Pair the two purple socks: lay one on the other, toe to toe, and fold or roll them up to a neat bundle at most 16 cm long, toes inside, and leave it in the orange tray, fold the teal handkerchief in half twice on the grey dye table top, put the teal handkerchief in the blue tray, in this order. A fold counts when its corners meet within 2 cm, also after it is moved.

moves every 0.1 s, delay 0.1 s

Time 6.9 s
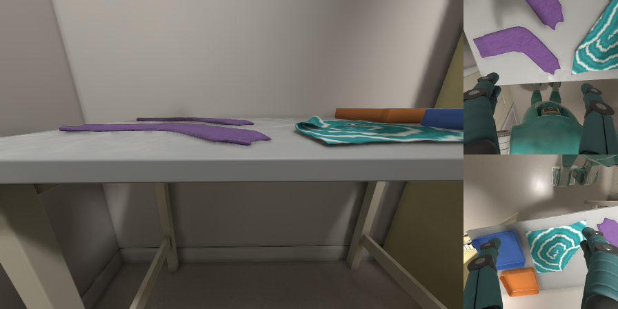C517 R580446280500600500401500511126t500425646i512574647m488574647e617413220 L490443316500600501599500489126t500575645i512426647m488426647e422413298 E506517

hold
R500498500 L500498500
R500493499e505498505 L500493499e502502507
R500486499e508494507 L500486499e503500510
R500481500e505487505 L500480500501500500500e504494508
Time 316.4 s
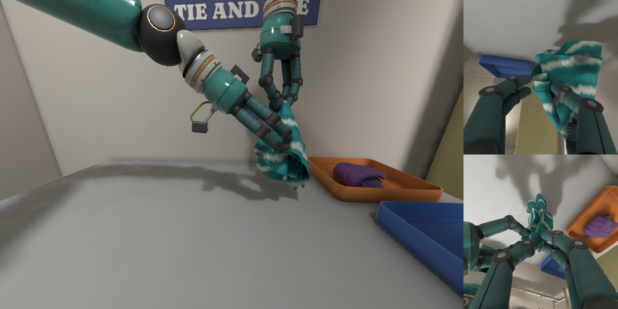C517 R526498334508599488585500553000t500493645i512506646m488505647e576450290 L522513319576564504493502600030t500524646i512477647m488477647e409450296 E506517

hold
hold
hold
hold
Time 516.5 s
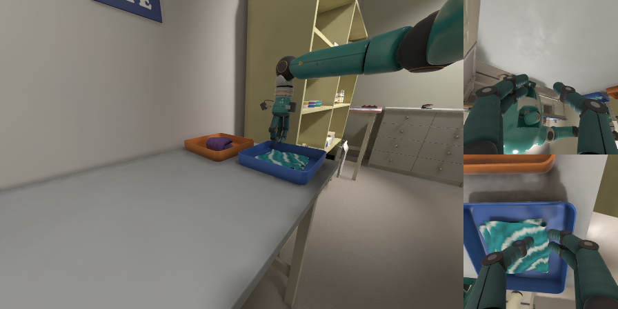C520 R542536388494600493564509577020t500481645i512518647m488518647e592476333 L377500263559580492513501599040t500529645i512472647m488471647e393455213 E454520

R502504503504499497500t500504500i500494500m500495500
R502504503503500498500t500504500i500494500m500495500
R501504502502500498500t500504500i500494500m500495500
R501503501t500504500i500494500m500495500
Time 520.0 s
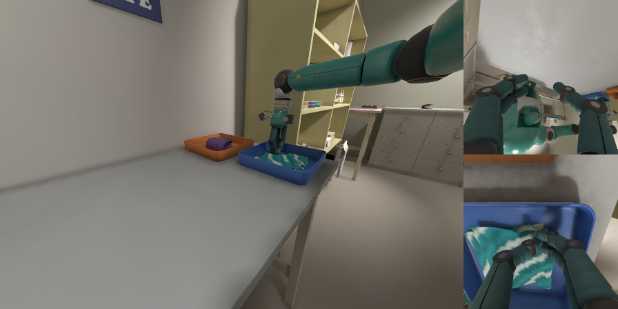C520 R541546386493600493562510578000t500496644i512500646m488501645e592481332 L377500263559580492513501599040t500529645i512472647m488471647e393455213 E454520

hold
hold
R500501500
hold
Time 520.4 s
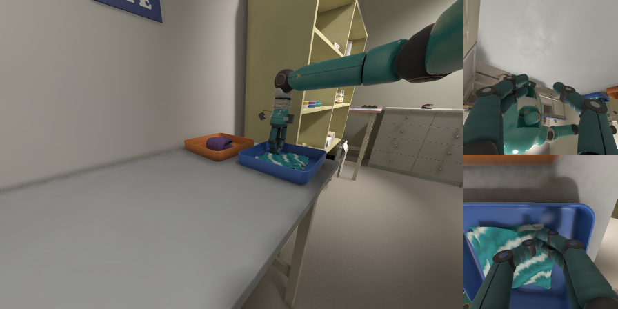C520 R541545386493600493562510578000t500496644i512500646m488500645e592480332 L377500263559580492513501599040t500529645i512472647m488471647e393455213 E454520

hold
R501502500499500500500
hold
R500502500
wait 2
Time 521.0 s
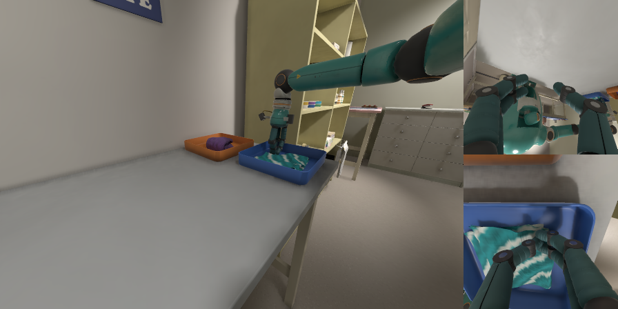C520 R541545386493599492562510578000t500496644i512500646m488500645e592481332 L377500263559580492513501599040t500529645i512472647m488471647e393455213 E454520

R500501500
R500498499
R500495499m500497498
R500489499t500501499i500501499m500502500
R499484498t500490501i500512500m500513501
R499483493t500483502i500519501m500517501
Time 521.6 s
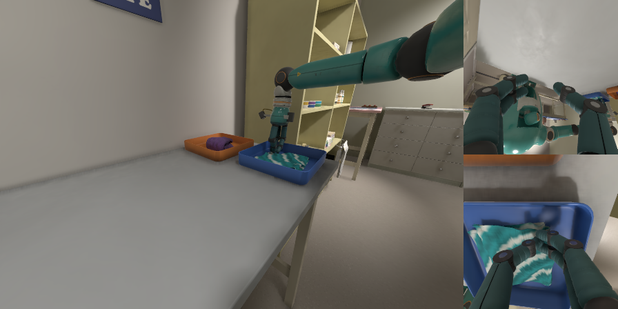C520 R541542386493599492562510578000t500495644i512502646m488502645e592478332 L377500263559580492513501599040t500529645i512472647m488471647e393455213 E454520

R500483488t500484502i500518501m500517501
R501485481499500499500t500490501
R502488475499500497500
R502494472498500494500
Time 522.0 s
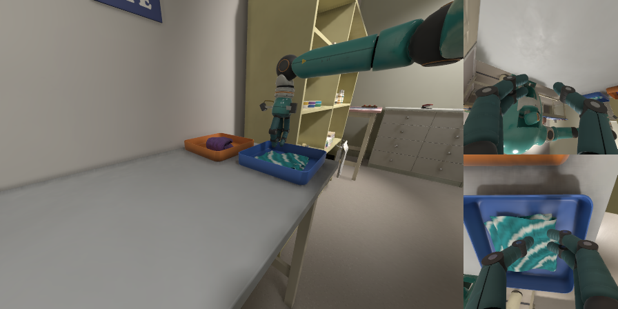C520 R541536381494599492562510578023t500479646i512519646m488519646e595473331 L377500263559580492513501599040t500529645i512472647m488471647e393455213 E454520

R502498470496499492500
R503501469495499491500
R503502469495499490500
R503502469495499490500
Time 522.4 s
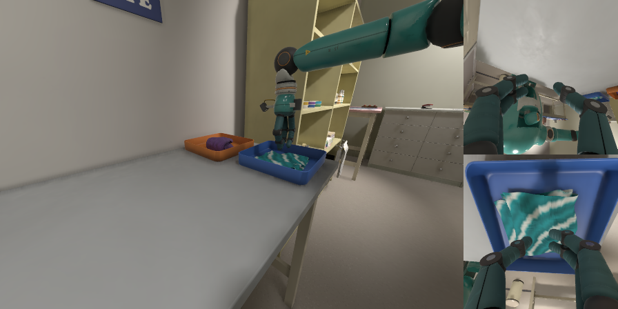C520 R542534368505599488563507578026t500478646i512521647m488520646e598466329 L377500263559580492513501599040t500529645i512472647m488471647e393455213 E454520

R502502470495499490500
R502502471496499490500
R502502473496500491500
R502502479497500494500
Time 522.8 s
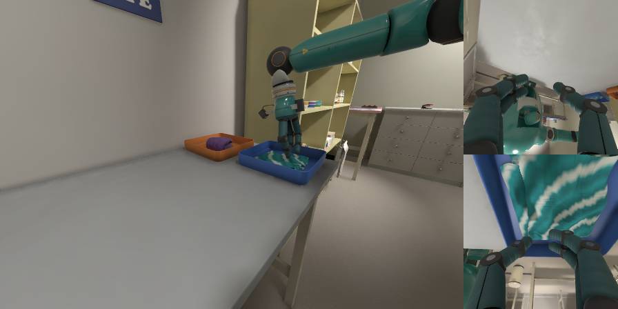C520 R544535354520596482562502579026t500478646i512521647m488521646e597465330 L377500263559580492513501599040t500529645i512472647m488471647e393455213 E454520

R501501486497500496500
R501501493
hold
R500500500500500500500
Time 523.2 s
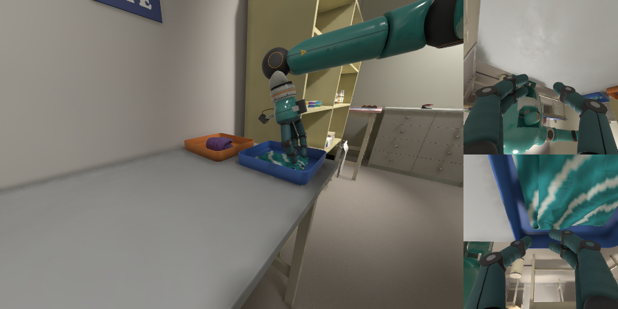C520 R545535348527594478562500578026t500478646i512521647m488521646e596466330 L377500263559580492513501599040t500529645i512472647m488471647e393455213 E454520

hold
Rt500496500i500504500m500504500
R500500501t500488500i500513500m500513500
R501500501501500500500t500480500i500520500m500521500
R501500501503499501500t500483500i500518500m500518500
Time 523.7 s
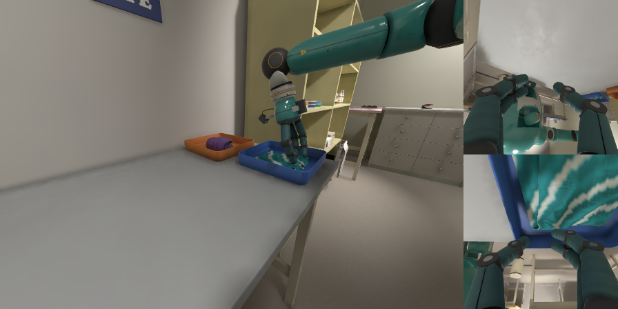C520 R545535348527594478562500578041t500470646i512528647m488528647e596466330 L377500263559580492513501599040t500529645i512472647m488471647e393455213 E454520

R501499502503499501500
R502499502503500501500
R503499502504500502500
R503499502504499502500e504487495
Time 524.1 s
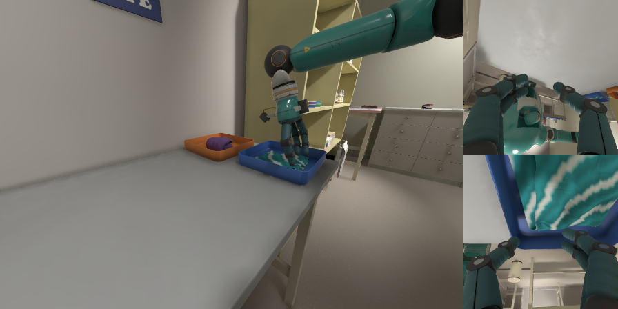C520 R546535349526595483562497579069t500457646i512543647m488542646e597463329 L377500263559580492513501599040t500529645i512472647m488471647e393455213 E454520

R502499502504499501500
R501499502504500501500
R502499503504500502500e504496496
R502500502503499502500
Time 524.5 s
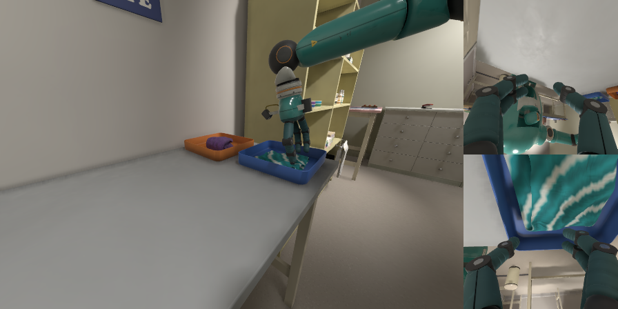C520 R546534350523597490561494579069t500457646i512543647m488542646e599457327 L376500263559580492513501599040t500529645i512472647m488471647e393455213 E454520

R502499502503499502500
R502499502504500501500
R503499502504500501500
R503499502504499501500
